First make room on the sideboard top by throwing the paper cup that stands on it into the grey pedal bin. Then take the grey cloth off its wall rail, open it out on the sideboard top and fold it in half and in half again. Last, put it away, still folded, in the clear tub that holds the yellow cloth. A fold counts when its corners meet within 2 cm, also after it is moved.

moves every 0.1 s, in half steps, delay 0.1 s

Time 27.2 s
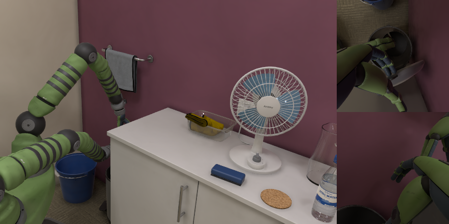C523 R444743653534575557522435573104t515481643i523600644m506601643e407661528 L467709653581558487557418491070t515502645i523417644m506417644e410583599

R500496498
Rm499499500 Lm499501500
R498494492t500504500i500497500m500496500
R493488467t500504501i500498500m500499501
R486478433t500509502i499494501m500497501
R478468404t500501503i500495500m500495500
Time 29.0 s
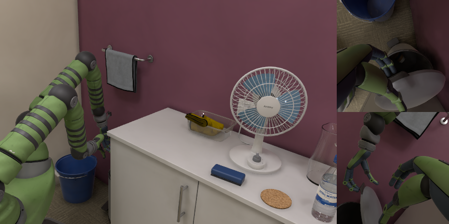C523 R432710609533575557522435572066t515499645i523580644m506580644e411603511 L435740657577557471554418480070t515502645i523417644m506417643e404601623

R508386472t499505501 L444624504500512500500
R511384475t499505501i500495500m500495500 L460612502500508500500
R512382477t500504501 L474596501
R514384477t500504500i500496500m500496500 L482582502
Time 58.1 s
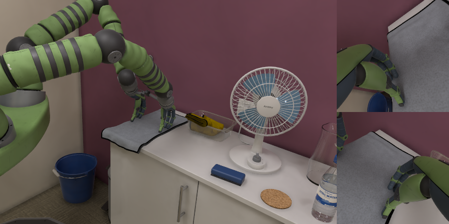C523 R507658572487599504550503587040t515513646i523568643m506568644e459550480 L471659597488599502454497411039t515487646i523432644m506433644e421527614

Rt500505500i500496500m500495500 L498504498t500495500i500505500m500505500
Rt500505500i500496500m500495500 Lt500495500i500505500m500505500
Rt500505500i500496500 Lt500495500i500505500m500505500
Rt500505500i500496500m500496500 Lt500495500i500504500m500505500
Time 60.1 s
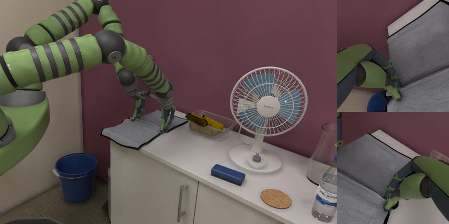C523 R507658571487599504550503586003t515526646i524544643m506545643e459551480 L471659597488599502454496411005t514477646i524458643m506457644e421527614

R494474491497500505500 L492472493499500504500t503473498m499509495
R488442484494502509500 L487440486498500511500
R483410475492502512500 L483408475495500515500t502473498m499510495
R477390466493500514500t501526497i494486493 L477390466495498517500
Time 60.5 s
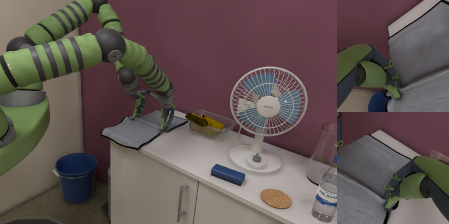C523 R506654570484599502550506586002t515527647i524544643m506544643e458546478 L470654596485599501454494411004t514476646i524458643m506456644e418522612

R468382456491500516500 L468382456494498520500
R462378447492498518500 L461380449492498520500e444422469
R457378440490498520500i497484492m499492497 L455380440492498520500e440426470
R451380433490498520500t503525498 L450382435490500520500
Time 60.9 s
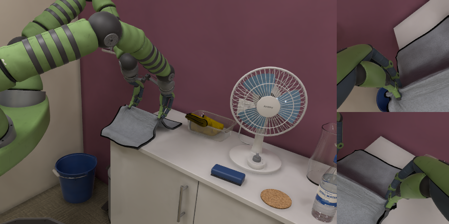C523 R500637564476597498549514586002t514528646i521545644m506544643e456532471 L465636589475597498456487411003t514476646i524458643m506457644e409509607

R445390424490498520500 L444392428490500522500
R440398417490498520500 L441400422490498522500
R434410408490498520500 L436412417492498522500
R428422403492498518500 L432424412492498520500
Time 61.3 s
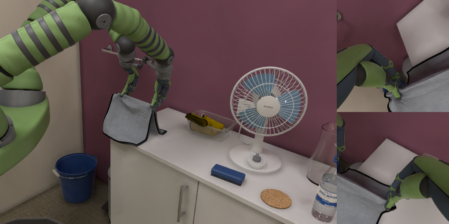C523 R491620553466594493547523585002t513528646i519545644m505544643e452519461 L456620578465593493459478412003t514476646i524458643m506457644e401499601

R426440401493498516500 L430442410493498516500
R426456401494498511500 L430458410495498513500
R429476405496498509500 L431476412e495486478
R433488414 L436490419
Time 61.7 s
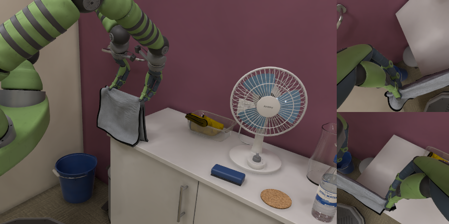C523 R480611538459591489544530585002t513528646i519545644m505544643e447508449 L445610564458590489462472412003t514476646i524458643m506457644e397494596

R452498437 L453498440
hold
R488500482
hold
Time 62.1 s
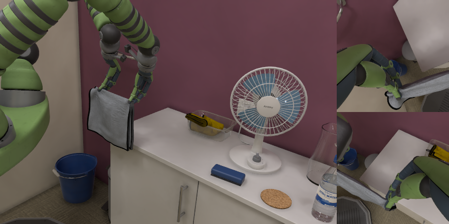C523 R473610529458590489543531585002t513528646i519545644m505544643e444504443 L438610556456589489462471412003t514476646i524458643m506457644e398494594

R497498496 L496500499
hold
hold
hold
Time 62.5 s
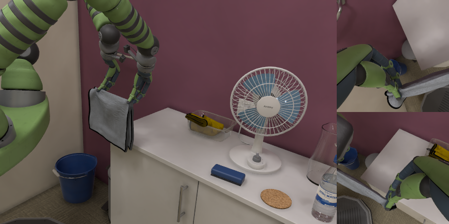C523 R472610528458590488543531585002t513528646i519545644m505544643e444504442 L438610555456589489462471412003t514476646i524458643m506457644e398494594

hold
hold
hold
hold
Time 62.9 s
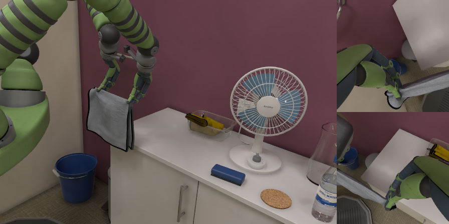C523 R472610528458590488543531585002t513528646i519545644m505544643e444504442 L438610555456589489462471412003t514476646i524458643m506457644e398494594

hold
hold
hold
hold
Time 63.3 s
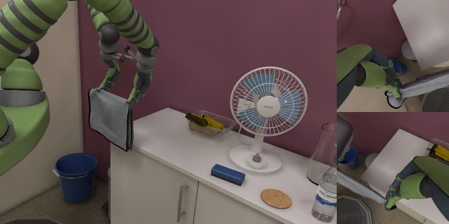C523 R472610528458590488543531585002t513528646i519545644m505544643e444504442 L438610555456589489462471412003t514476646i524458643m506457644e398494594

hold
hold
hold
hold
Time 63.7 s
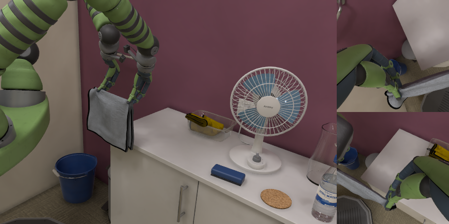C523 R472610528458590488543531585002t513528646i519545644m505544643e444504442 L438610555456589489462471412003t514476646i524458643m506457644e398494594

hold
hold
hold
hold
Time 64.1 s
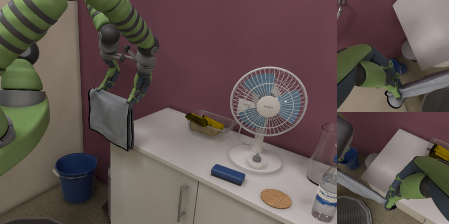C523 R472610528458590488543531585002t513528646i519545644m505544643e444504442 L438610555456589489462471412003t514476646i524458643m506457644e398494594

hold
hold
hold
hold
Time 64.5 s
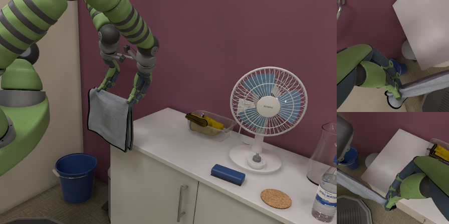C523 R472610528458590488543531585002t513528646i519545644m505544643e444504442 L438610555456589489462471412003t514476646i524458643m506457644e398494594

hold
hold
hold
hold
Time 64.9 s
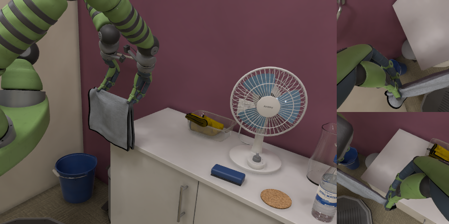C523 R472610528458590488543531585002t513528646i519545644m505544643e444504442 L438610555456589489462471412003t514476646i524458643m506457644e398494594

hold
hold
hold
hold
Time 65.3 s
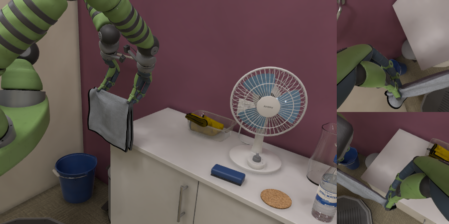C523 R472610528458590488543531585002t513528646i519545644m505544643e444504442 L438610555456589489462471412003t514476646i524458643m506457644e398494594

hold
hold
hold
hold
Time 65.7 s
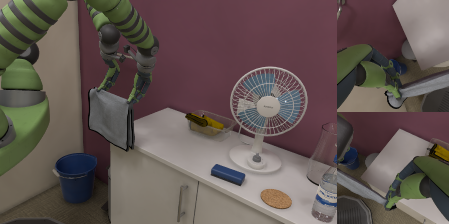C523 R472610528458590488543531585002t513528646i519545644m505544643e444504442 L438610555456589489462471412003t514476646i524458643m506457644e398494594

hold
hold
hold
hold
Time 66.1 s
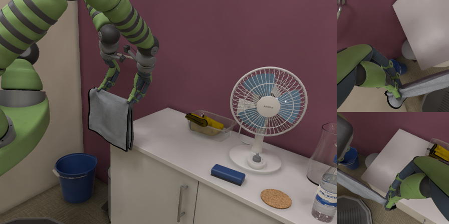C523 R472610528458590488543531585002t513528646i519545644m505544643e444504442 L438610555456589489462471412003t514476646i524458643m506457644e398494594

hold
hold
hold
hold
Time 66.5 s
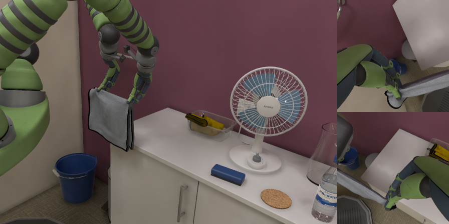C523 R472610528458590488543531585002t513528646i519545644m505544643e444504442 L438610555456589489462471412003t514476646i524458643m506457644e398494594

hold
hold
hold
hold
